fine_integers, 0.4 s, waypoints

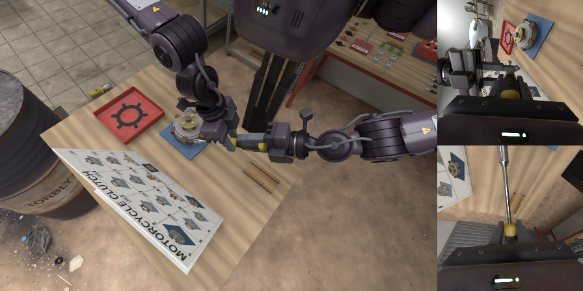R 383 41 1068, -10 44 -89, -97 -22 0, 27. L 374 70 1083, 19 -86 -47, -10 46 -88, 29. Base. Camera 639 131 1539, -42 -22 -88, -53 85 4
38345,4055,106838,-21969,17502,5225,2677,37426,7017,108330,-2856,25869,-15455,2918,0,0,0

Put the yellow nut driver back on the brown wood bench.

38325,4132,106856,-21948,17523,5201,0,37407,7091,108341,-2874,25854,-15485,6017,-1,-10,4
